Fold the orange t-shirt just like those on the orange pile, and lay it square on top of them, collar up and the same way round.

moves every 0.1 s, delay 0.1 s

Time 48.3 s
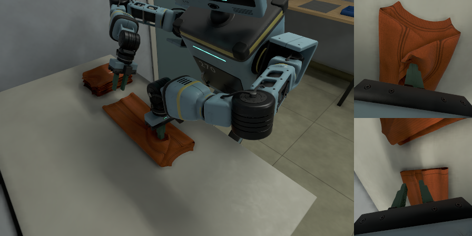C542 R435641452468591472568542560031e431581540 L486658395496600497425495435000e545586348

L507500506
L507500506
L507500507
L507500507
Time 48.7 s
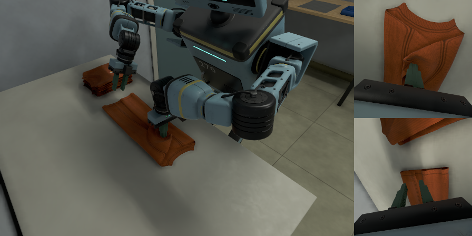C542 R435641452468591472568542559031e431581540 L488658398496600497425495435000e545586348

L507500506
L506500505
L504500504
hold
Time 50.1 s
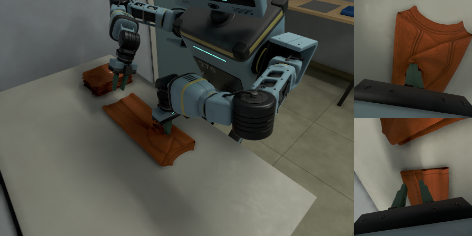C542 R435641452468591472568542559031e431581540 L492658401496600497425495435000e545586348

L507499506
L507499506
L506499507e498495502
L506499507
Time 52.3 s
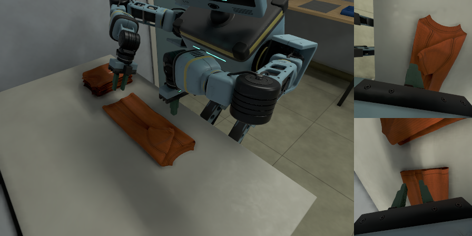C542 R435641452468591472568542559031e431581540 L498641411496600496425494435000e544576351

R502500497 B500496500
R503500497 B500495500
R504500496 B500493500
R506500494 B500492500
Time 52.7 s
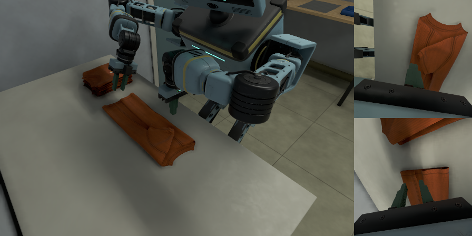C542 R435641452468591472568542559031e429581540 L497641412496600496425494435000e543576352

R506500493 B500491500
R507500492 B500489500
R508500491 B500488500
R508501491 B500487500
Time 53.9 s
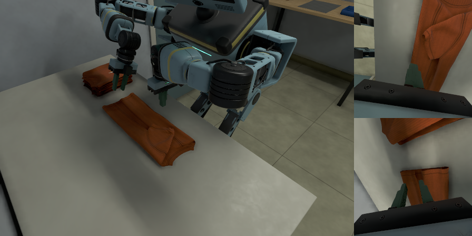C542 R435641452468591472568543559031e415577533 L486641425496600496425494435000e532576365

R511500488 B500484500
R511500488 B500484500
R510500488 B500484500
R509500489 B500485500
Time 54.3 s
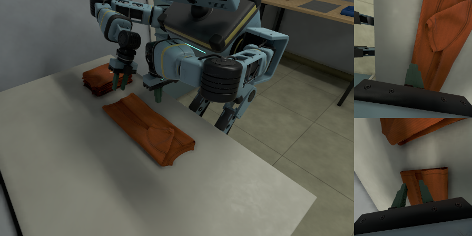C542 R435641452468591472568542559031e410576530 L482641431496600496424494435000e527576370

R509500489 B500486500
R509500489e503497483 B500486500
R509500490e503495485 B500487500
R507500492 B500489500
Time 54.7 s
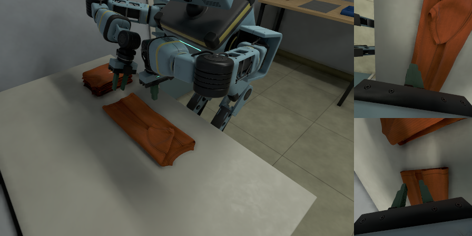C542 R435641452468591472568542559031e407575527 L477641435496600496424494435000e523576375

R507500493 B500490500
R507500493 B500491500
R505500494 B500492500
R504500495 B500493500
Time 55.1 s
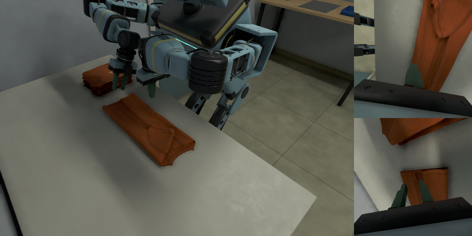C542 R435641452468591472568542559031e405574525 L474641439496600496424494435000e520576378

R503500496 B500495500
R502500498 B500497500
R502500499
hold
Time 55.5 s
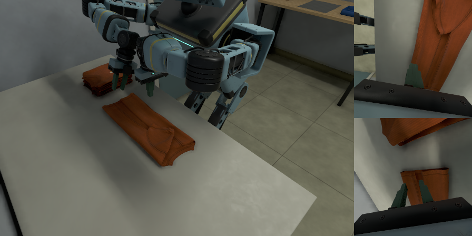C542 R434641452468591472568542559031e404574525 L473641441496600496424494435000e519576380

hold
hold
hold
R500500502501498500500 L497500498500502500500
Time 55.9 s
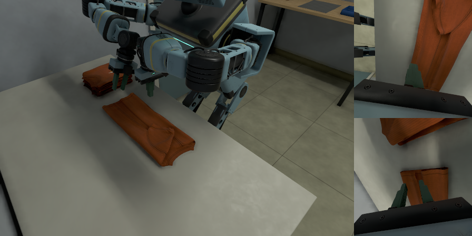C542 R435641452468591472568542559031e404574525 L473641441496600496424494435000e519576380

R501500503501495500503 L495500495500505500510
R502500504501493500500 L493500494500507499506
R502501505502492500500 L491500493500508499507
R502501506503491500500 L489500493500509499500
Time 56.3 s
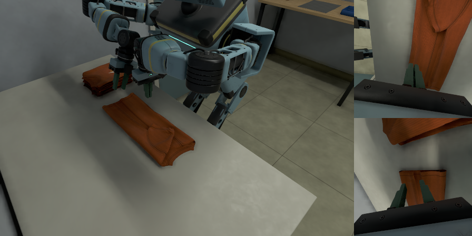C542 R435641453470591471563541565034e404574526 L470641439496600497420495441002e519577380

R502501506503490500500 L489500492499511499505
R504501507503487500500 L486500490499511499500
R504501507502486501500 L486500491501512498500
R503502507503486500500 L485501493501513499500
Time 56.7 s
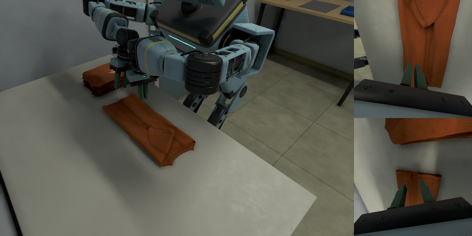C542 R436641456475593472553538576034e403575530 L465642435497600497411496455009e518578380

R503502507504485500500 L484501493500514499505
R504502507504484500500e499499509 L483502493499515499500
R504502507504484500503e500497508 L482502494499516499504
R504503506504484499500 L482502495500517498500
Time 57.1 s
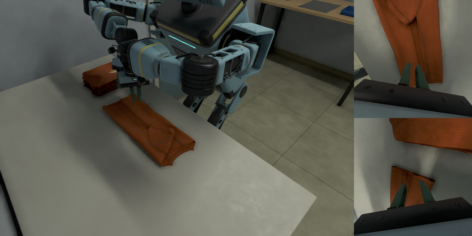C542 R438642459482594472534533588034e402575534 L458642432498600497403498476018e516580381

R504503506504484499500 L481502496500517498504
R504503505504483500500 L480503497500517499500e490501508
R504504505505483500500 L481504498499518499503
R505504504505483499500 L481503499499518499500
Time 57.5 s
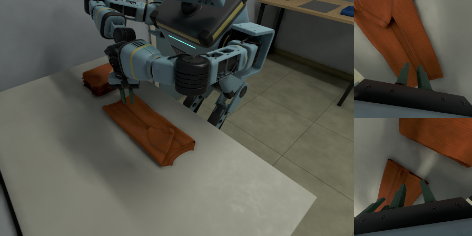C542 R440643462489596474510527596037e402575537 L450643431500600498400500501025e511582385

R505504503505482499500 L480504501500517499504
R505504503504482500500 L480504503500517499500
R505505503504483500503 L480505504499517499503
R505505502504484500500e501498495 L481504505499517499500
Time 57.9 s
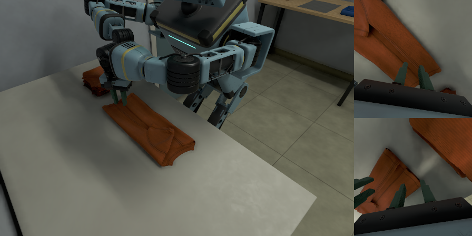C542 R442645463496598479485520597038e402576537 L441645431502600497404503527032e505584390

R504504501505484500500 L481505505500516499503
R504504500504485500500 L482505506500516499500
R504504500504486499500 L483505507500515499500
R504505500504486499500 L484504508500514499500
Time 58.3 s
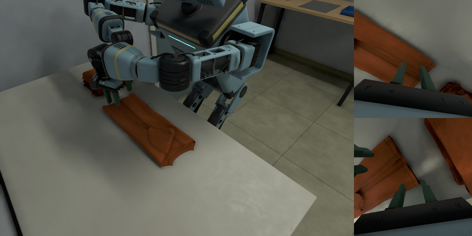C542 R444647463500599485463514592040e402576535 L433647434503600496414505550035e499587397

R504504499503487500500 L485504508499513499505
R504504498503488500500 L486505508499512499500e488501519
R503504498503489500500 L487505508500511499500
R502504499502491500500 L488504507500509500500
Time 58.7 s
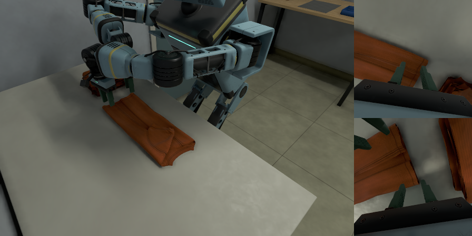C542 R446649463503600490446510583040e402578531 L427649437505600495425507566040e493589405

R502503499502492499500 L490504507500508500500
R502502499502493499500 L492502506500507500500
R502502499502494500500 L493502505500506500503
L496501503
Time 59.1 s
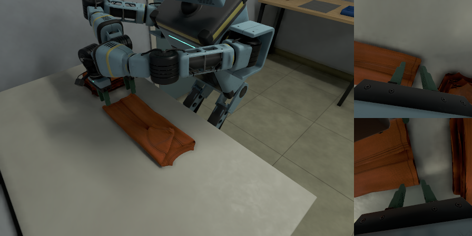C542 R446650463505600494436508577040e402579529 L422650440505600495433507574041e490590411

R500500499500499500500 L499501502500501500500
L500500500
R500500500
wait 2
R500503500 L500502500
R500506500 L500505500
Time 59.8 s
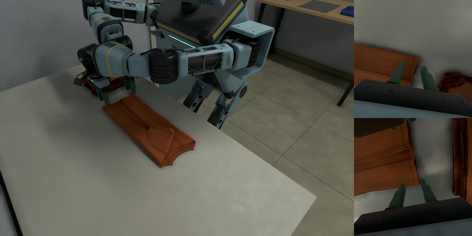C542 R447651462505600495435507575040e402579528 L422651441505600495435507575043e489590413

R501508500 L500509500
R501509501 L500510501
R501511501 L501511501
R500511501 L501512501
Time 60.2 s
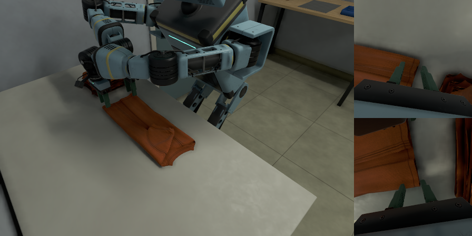C542 R447654462505600495435507576040e402581527 L422654441505600495434507575043e489592413

R501511501e500501498 L501512501
R501510500e500502497 L500511501
R501508500 L500508501
R500507501 L500506500
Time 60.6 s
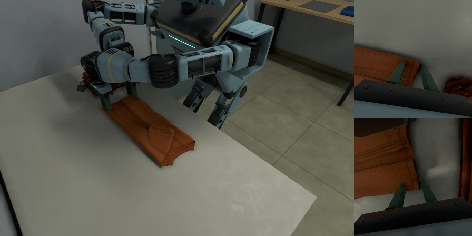C542 R447658463505600494435507575040e402582526 L422659441505600495434507575043e489595413

hold
R500502500 L500502500
hold
hold
R501502500 L501502499
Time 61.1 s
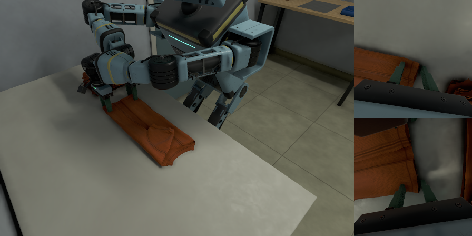C542 R447660463505600494435508576040e402583526 L422660441504600495434507575043e489596413

R501503499500500500497 L502502499499500499495
R502503498 L502502498
R502503498500500499494 L502502498500500500494
R502503498 L502502498500500500500
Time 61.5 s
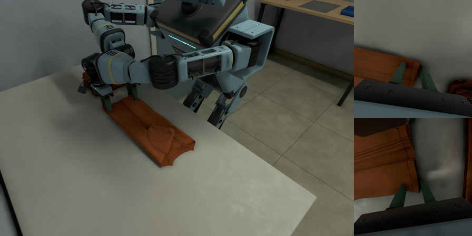C542 R448660462505600493435509575033e402584526 L423660441505600493435509575033e489596413

R501503498500500500494 L502502498500500499494
R502503498 L502502497499500499500
R502503498500500499496 L502502497499500499495
R502503498 L502502497
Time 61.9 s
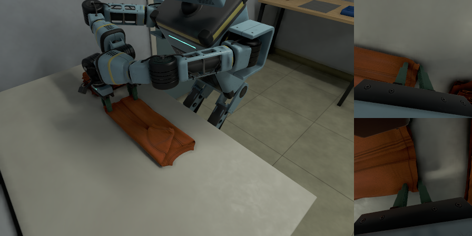C542 R449660461506600492435510575023e402584525 L424660440506600492435510575022e490596412

R501503498500500499495 L502503498500500500495e500497498
R502503498 L502502497
R502503498500500500495 L502502497499500499495
R502503497499499500500 L502503497
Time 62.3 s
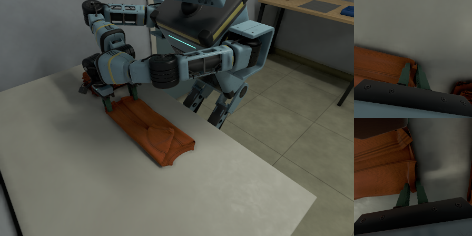C542 R449660460507599492435511575013e402584525 L424660439507599492435511575013e490595412

R502504498499500499495 L502503497499500499495
R502504498500500499500
L501503498
hold
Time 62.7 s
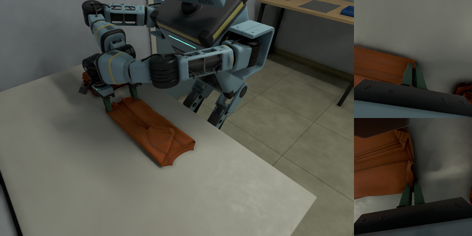C542 R450660459508599490435512575007e402585525 L425660438508599491435512575007e490595412

hold
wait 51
R500502501501500500500 L500501500501500500500
R499499501 L499498500501500501500
R499496502502500501500 L498495501501500502500
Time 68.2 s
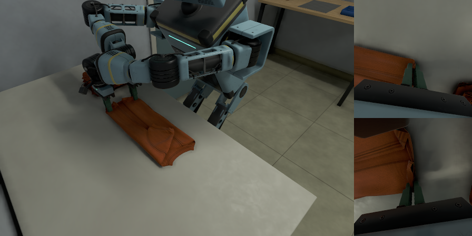C542 R450660459507599491435512575007e402584524 L425660438508599491435512575006e490595411

R498493503503500502500 L497492502502500502500
R497491503503500502500 L498491503503500502500
R497489503503500502500 L498489503503500502500
R497487503503500503500 L497487503503500503500
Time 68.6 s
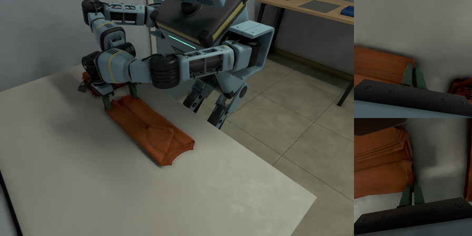C542 R449657460505600494435508575007e403582524 L424657439505600494435508575006e491593410

R498485503503500503500e504485496 L496485504503500503500
R497483503503500503500 L497483504503500503500
R497482504504500503500 L497481503504500503500
R497480504504500504500 L497480503504500503500
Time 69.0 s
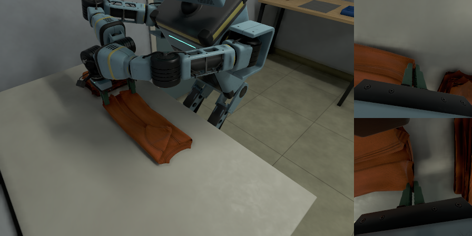C542 R448650462501600498435502576007e404577523 L423650441501600499435502576006e492590408

R497478503504500504500 L497478503504500504500
R497476503505500503500 L497476503504500504500
R497475503505500503500 L497475503505500503500e505486495
R497474503504500504500 L498474503505500503500e503487496
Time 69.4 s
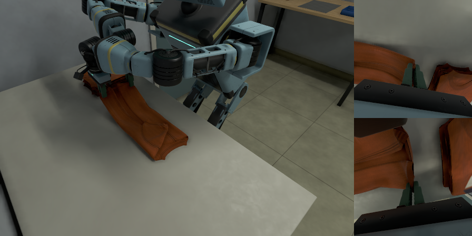C542 R447641463496600505435494576007e405571522 L422641442495600505435493575006e493587406

R497473503504500504500e508480498 L498473503504500504500e504489495
R498472502504500504500 L498472502504500504500
R498471502505500504500 L498471502504500504500
R498472502505500503500 L498472501504500503500
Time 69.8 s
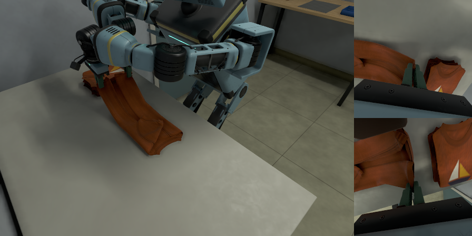C542 R446629465490599511435485575007e408563522 L421629443490599511435485575006e495582404

R499472501504500503500 L498472502504500503500
R499472501503500503500 L499473502504500503500
R499473501503500503500e509483499 L499474501503500503500e504487499
R499475501504500503500e509484499 L499475500503500503500
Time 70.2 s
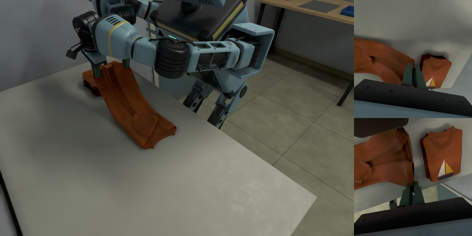C542 R445617465485598517436478574007e412557521 L420617444485597517436477574006e497578402

R499476501503500503500e509487497 L499476500503500503500
R499479501503500502500e507490498 L500479500503500502500
R499481500502500502500e506490499 L500480501502500502500
R499484500502500502500e506492499 L500485501502500501500
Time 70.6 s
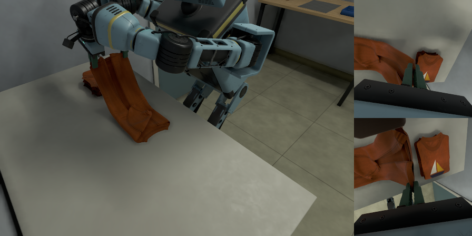C542 R445606466482596521437472573007e415551520 L420606444481596521437472572006e498573402

R500487500e505494499 L499487500502500501500
R500493500 L499493500
hold
hold
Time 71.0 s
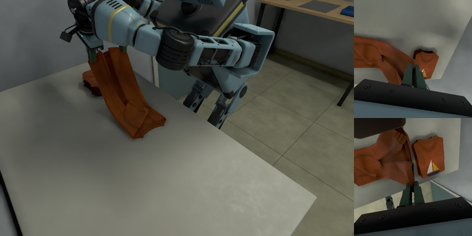C542 R445601466480595523438470572007e417548520 L420601444480595524438469572006e499571403

hold
hold
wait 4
Re497506497
Re493513495
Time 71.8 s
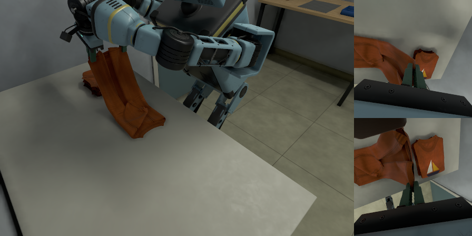C542 R445601466480595523438470572007e417548520 L420601444480595524438469572006e499571403

Re492515495 L500500500
R501502499 L501502499
R503505497 L503504497
R506507495 L506507494
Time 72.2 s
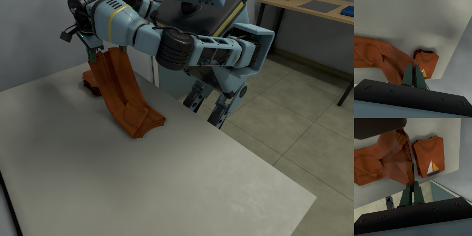C542 R445601466480595523438470572007e415553518 L420601444480595524438469572006e499571402

R507509493 L507509493
R508511491e504500489 L507511491
R509512491 L508512491
R510512490 L510513489
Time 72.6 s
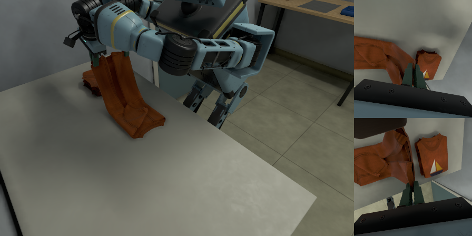C542 R447605463480595523438469572007e416554514 L423605441480595524438469572006e501574398

R511514488 L512513488
R512514486 L513514487
R514513485 L514513485
R516513484500500500495 L515513483
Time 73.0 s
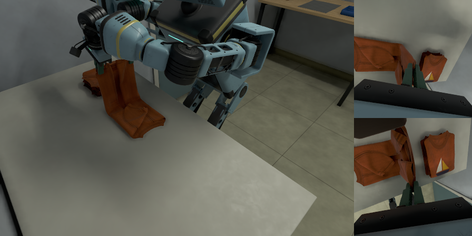C542 R452611458480595523438469572007e418556507 L427611436480595524438469572006e506577391

R517512482e514502477 L516512482e519506482
R518511481500500501500 L517511481e521506481
R519510480501500501500 L519510480500500501500e523507481
R519511480 L519511479e523507482
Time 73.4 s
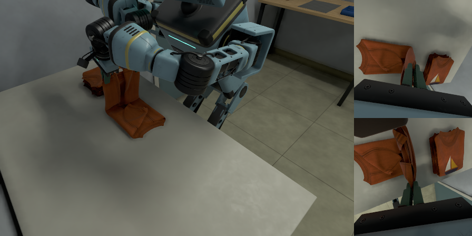C542 R459616450479595523438469572005e423557497 L434616429480595524438469572006e513581383

R519512479 L519512478501500500500
R519514479 L518513479
R518516480 L518516480
R517518482 L517518481
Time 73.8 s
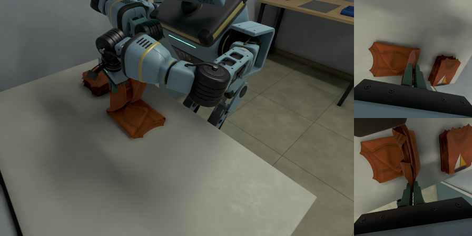C542 R467621441479595524438468572005e431560487 L443621419479595525438468571006e523585376

R516520483 L516520482
R514521485 L514521484
R513522486e511522484 L513522486e517509493
R511522488e507528485 L511523488
